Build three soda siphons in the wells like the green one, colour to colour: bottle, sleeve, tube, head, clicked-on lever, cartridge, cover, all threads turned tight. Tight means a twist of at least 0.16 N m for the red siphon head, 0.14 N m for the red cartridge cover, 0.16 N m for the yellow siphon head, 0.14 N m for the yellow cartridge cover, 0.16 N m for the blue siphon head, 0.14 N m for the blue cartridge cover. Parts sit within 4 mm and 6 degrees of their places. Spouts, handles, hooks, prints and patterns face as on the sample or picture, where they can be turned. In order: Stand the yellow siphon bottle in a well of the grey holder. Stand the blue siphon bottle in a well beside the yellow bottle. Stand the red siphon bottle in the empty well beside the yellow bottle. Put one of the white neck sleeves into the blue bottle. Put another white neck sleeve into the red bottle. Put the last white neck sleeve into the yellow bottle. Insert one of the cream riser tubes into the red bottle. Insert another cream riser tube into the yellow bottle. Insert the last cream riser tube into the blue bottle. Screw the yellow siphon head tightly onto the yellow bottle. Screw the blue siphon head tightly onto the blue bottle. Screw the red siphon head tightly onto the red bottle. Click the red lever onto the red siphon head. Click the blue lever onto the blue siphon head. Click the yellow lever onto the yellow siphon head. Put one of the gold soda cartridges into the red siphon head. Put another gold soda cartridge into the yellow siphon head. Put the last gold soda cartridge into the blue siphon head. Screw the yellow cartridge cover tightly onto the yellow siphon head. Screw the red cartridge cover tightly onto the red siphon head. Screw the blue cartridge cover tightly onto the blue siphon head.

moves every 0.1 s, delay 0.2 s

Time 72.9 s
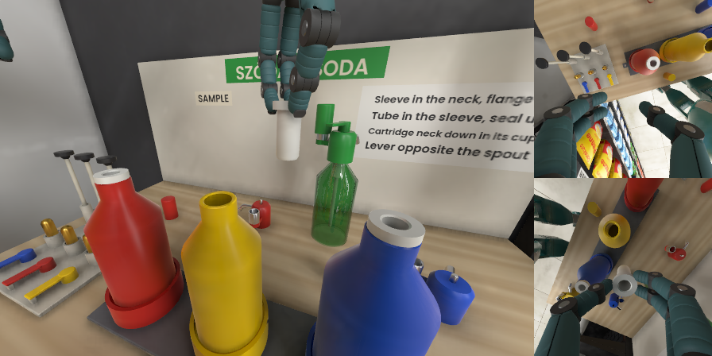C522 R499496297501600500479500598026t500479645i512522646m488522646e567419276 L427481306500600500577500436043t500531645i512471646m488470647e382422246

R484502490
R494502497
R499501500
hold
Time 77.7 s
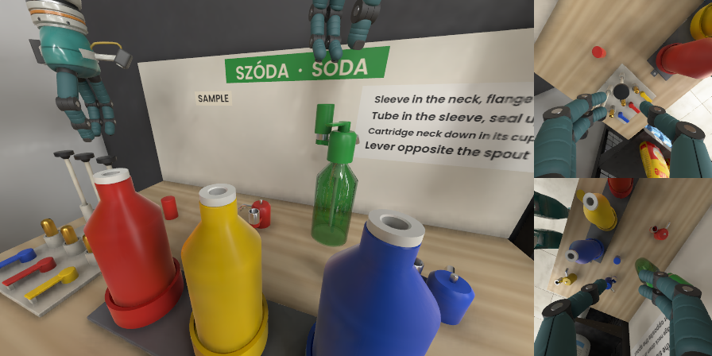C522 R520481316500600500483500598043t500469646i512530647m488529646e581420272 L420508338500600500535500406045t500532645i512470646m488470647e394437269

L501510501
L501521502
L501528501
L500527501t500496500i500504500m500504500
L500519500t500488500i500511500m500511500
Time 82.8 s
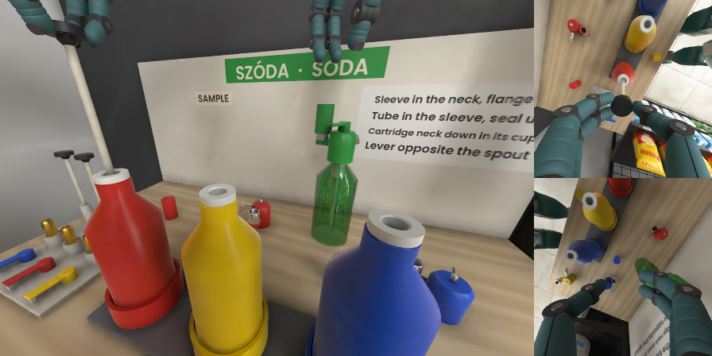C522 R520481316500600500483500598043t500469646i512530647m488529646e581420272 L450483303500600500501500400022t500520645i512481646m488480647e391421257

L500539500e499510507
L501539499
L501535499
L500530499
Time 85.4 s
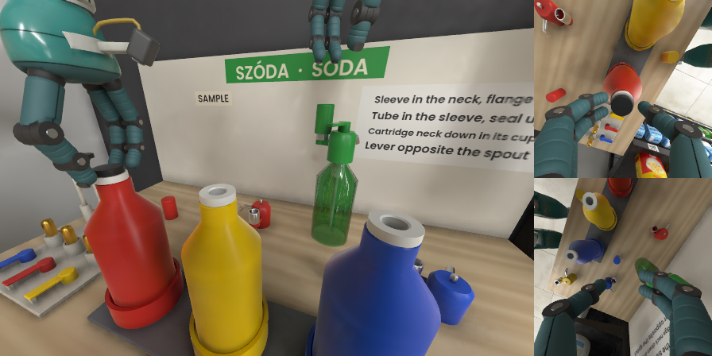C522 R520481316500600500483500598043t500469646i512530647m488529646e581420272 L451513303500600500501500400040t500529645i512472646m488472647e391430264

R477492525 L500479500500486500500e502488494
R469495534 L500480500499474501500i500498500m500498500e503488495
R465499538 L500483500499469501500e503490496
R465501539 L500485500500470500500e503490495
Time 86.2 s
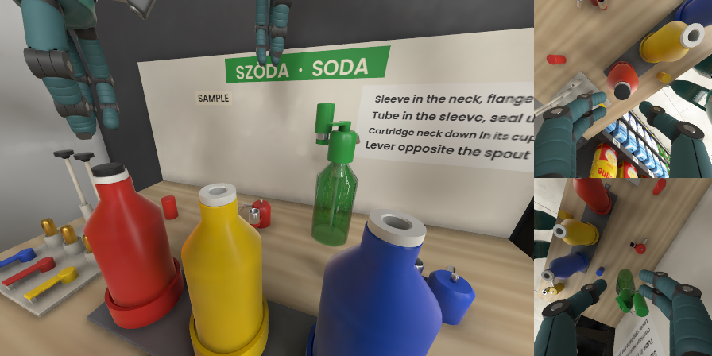C522 R498480339500600499483501598043t500469646i512530647m488529646e545431282 L451500303500600500549500413044t500531645i512470646m488469647e393423260

R500501502 L500500500
hold
R500500500
hold
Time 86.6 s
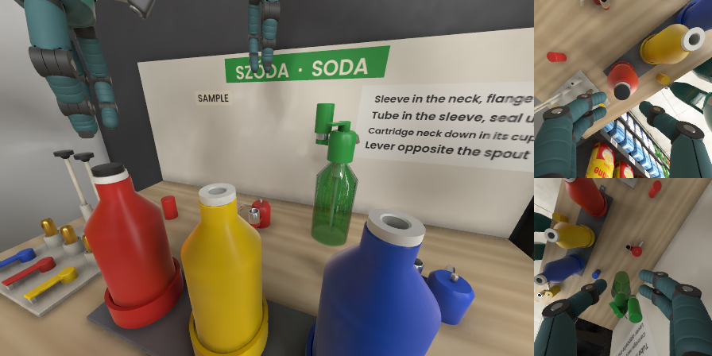C522 R497481341500600500483500598043t500469646i512530647m488529646e543432282 L451500303500600500550500414044t500531645i512470646m488469647e392423260

hold
B500500493
B500500478
B500500461
B500499447
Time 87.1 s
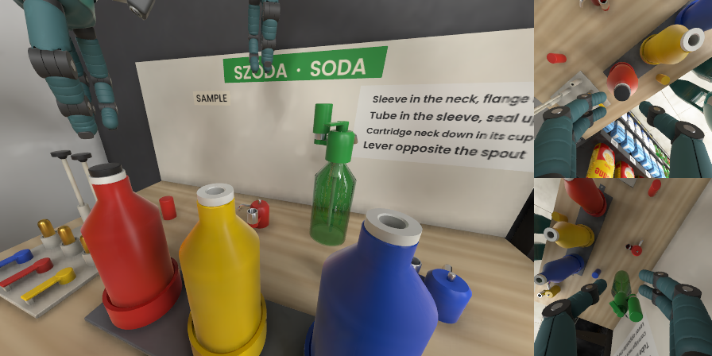C522 R497481341500600500483500599043t500469646i512530647m488529646e543432282 L450500303500600500550500414044t500531645i512470646m488469647e392423260

B500498437
B500498432
B500499434
B500499440
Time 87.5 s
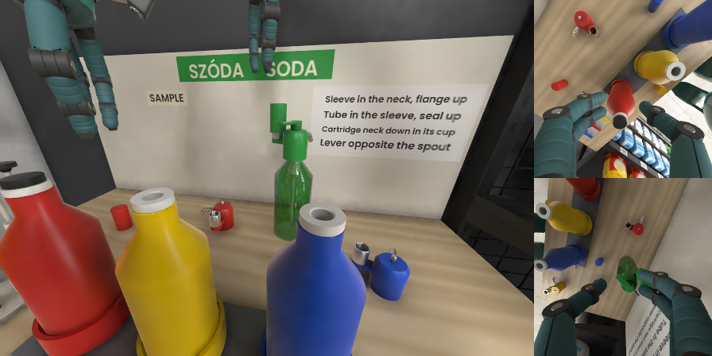C522 R497481341500600500483500599043t500469646i512530647m488529646e540432283 L451500303500600500550500414044t500531645i512470646m488469647e391423257

B500499451
B500499467
B500500484
hold
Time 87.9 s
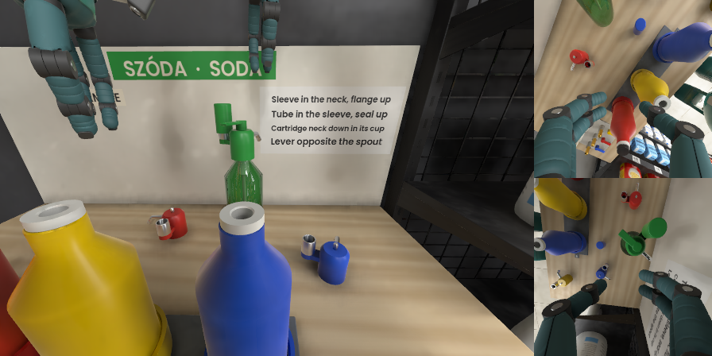C522 R497481341500600500483500598043t500469646i512530647m488529646e543432282 L451500303500600500550500414044t500531645i512470646m488469647e392423260

hold
hold
hold
hold
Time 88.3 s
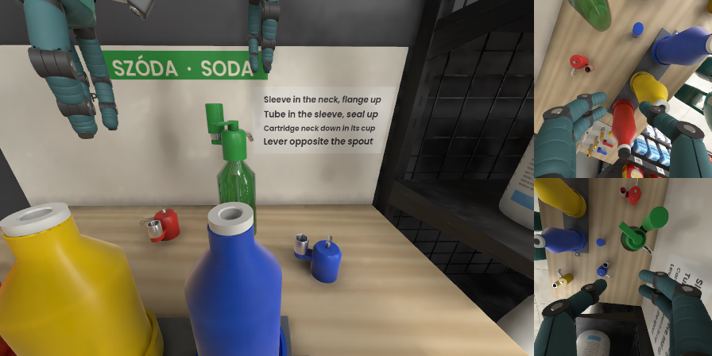C522 R497481341500600500483500598043t500469646i512530647m488529646e543432282 L451500303500600500550500414044t500531645i512470646m488469647e393423260

hold
hold
L491498501
L480496503
R499500501 L465496505
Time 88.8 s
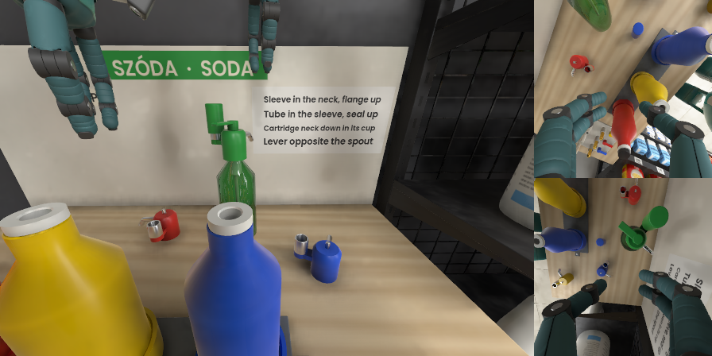C522 R497481341500600500483500599043t500469646i512530647m488529646e543432282 L450500303500600500550500413044t500531645i512470646m488469647e392423259

R497500502 L454499506
L446501506e474509476
R499500501 L442502505e476509475
L441502504e477510475
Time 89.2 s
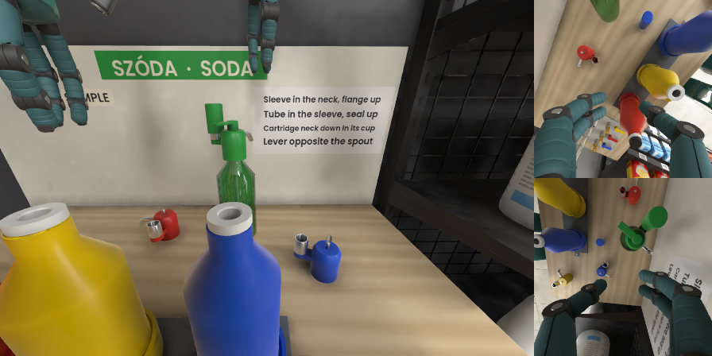C522 R496481341500600500483500598043t500469646i512530647m488529646e541433282 L434499305500600500550500414044t500531645i512470646m488469647e382427251

L441504502e480512477
L441504502
L441504501
L441503499
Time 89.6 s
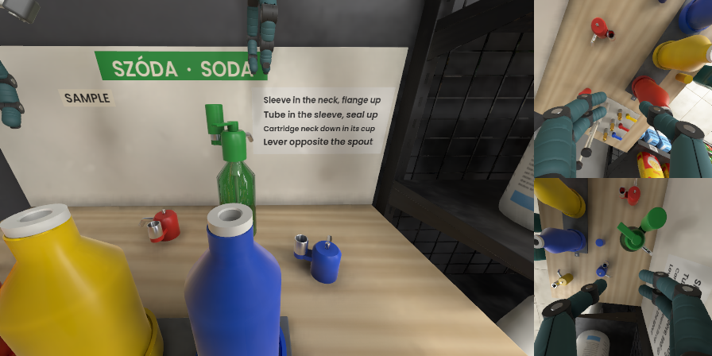C522 R496481342500600500483500599043t500469646i512530647m488529646e541433282 L409500307500600500550500414044t500531645i512470646m488469647e372432241

L441504498
L441504497
L442505496
L442505494e495505489
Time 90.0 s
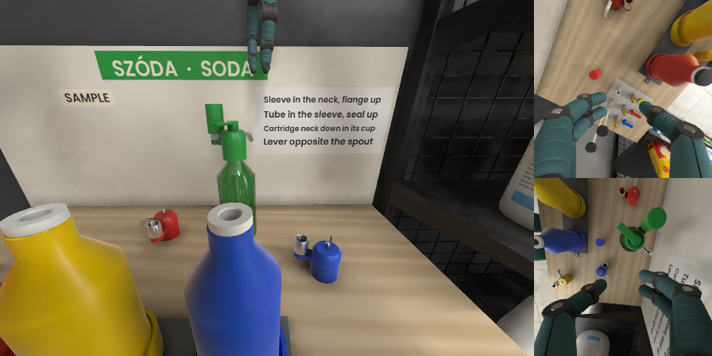C522 R496481342500600500483500599043t500469646i512530647m488529646e541433282 L380502306500600500550500414044t500531645i512470646m488469647e367437233

L442506493e497503493
L445506492
L448507492500499501500
L458507493
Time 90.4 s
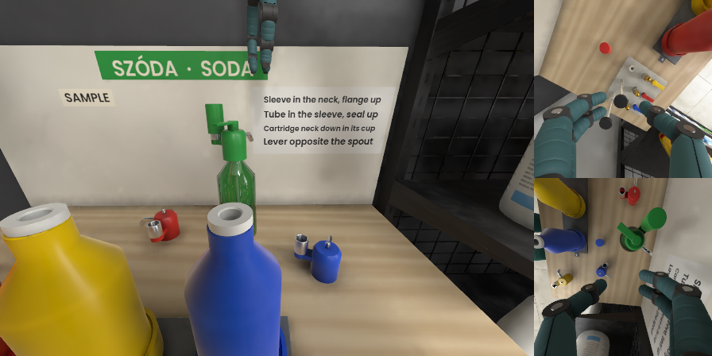C522 R496481342500600500483500598043t500469646i512530647m488529646e541433282 L355505303500600500550500414044t500531645i512470646m488469647e365439230

L470507495
L484505497
L494503499
L499501500500500500500
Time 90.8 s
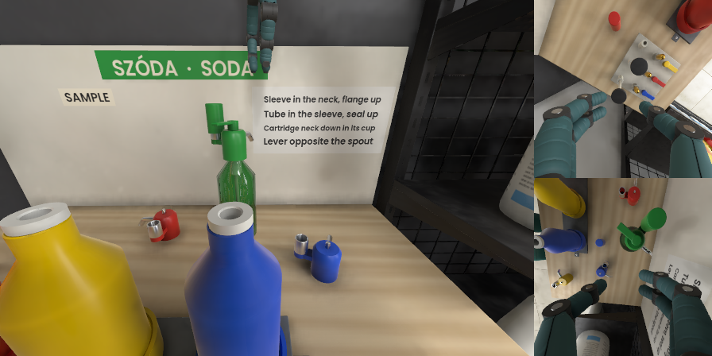C522 R496481342500600500483500599043t500469646i512530647m488529646e541433282 L342507301500600500551500414044t500531645i512470646m488469647e365441231

hold
hold
L500511501
L500521502
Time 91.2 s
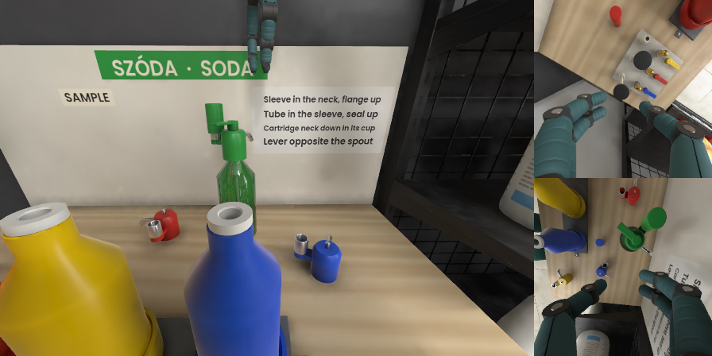C522 R496481342500600500483500599043t500469646i512530647m488529646e541433282 L341508301500600500551500414044t500531645i512470646m488469647e365441231

L500527502
L500527501t500496500i500504500m500504500
L500519500t500489500i500511500m500512500
L500508500t500497500i500502500m500503500
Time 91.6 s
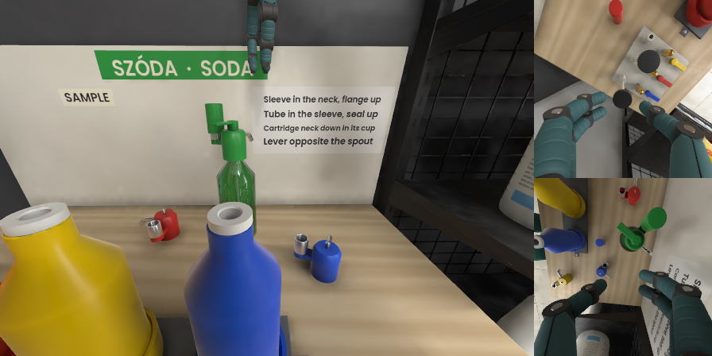C522 R496481342500600500483500599043t500469646i512530647m488529646e541433282 L341518302500600500551500414043t500531645i512470646m488470647e365443233

L500502500t500498500i500502500m500502500
Lt500496500i500505500m500505500
Lt500495499i500504499m500505499
Lt500497500i500502500m500503500
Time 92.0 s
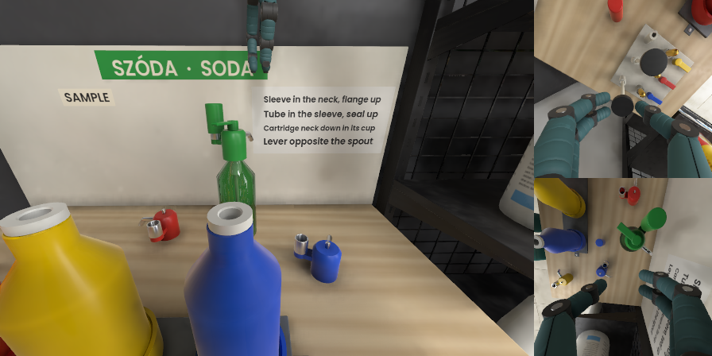C522 R496481342500600500483500599043t500469646i512530647m488529646e541433282 L341520302500600500551500414028t500523645i512477646m488478647e365444233

Lt500499500i500501500m500502500
Lt500495499i500504500m500504499
Lt500492497i500506498m500507498
Lt500495499i500503499m500504499
L500498500t500495499i500504499m500504499
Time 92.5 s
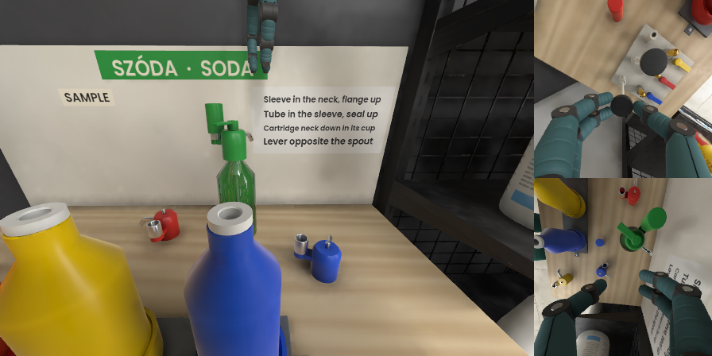C522 R496481342500600500483500599043t500469646i512530647m488529646e541433282 L341520302500600500551500414024t500521645i512479646m488480647e365444233

L500490500t500495498
L500480500t500493498i500505499m500506499
L500472500
L500467501m500506498e503491498
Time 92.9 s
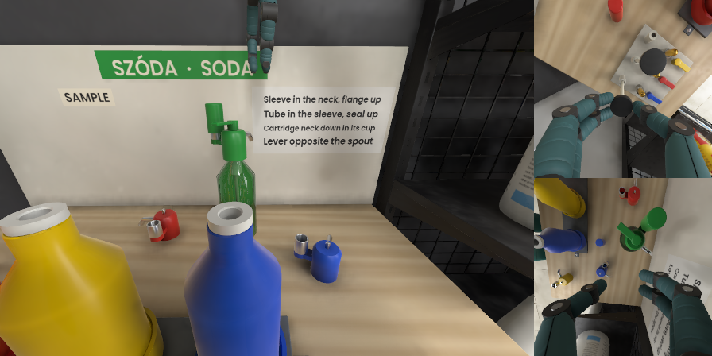C522 R496481342500600500483500599043t500469646i512530647m488529646e541433282 L341517302500600500551500414023t500520645i512479646m488480646e365443232

L500464501i500506499m500506498e503490499
L501463501t500493498e503491499
L501459500
R500501500 L503454500
